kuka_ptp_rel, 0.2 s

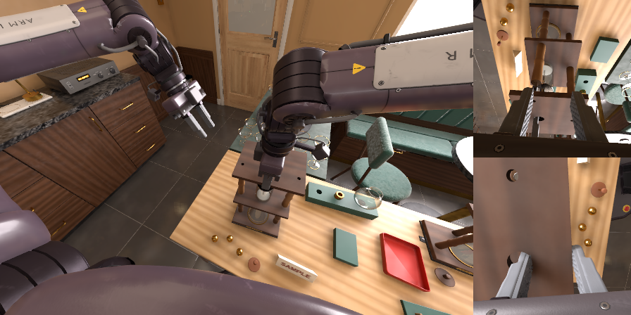R joints 133 17 -112 113 -66 35 103, 390 -21 374, -1 0 -100, -99 13 1, 41. L joints 134 51 -119 99 -70 51 45, 477 176 447, -9 -49 -87, 98 -17 0, 40. Torso joints 777. Base. Head 11 49. Camera 133 17 744, 64 13 -76, 19 -98 0

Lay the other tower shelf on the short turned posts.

R: PTP_REL {A1 0.06, A2 0.08, A3 -0.16, A4 0.17, A5 0.23, A6 -0.15, A7 0.08}
R: GRIP(31.1)
L: PTP_REL {A1 -0.05, A2 -0.04, A3 -0.02, A4 -0.05, A5 0.04, A6 -0.01, A7 -0.01}
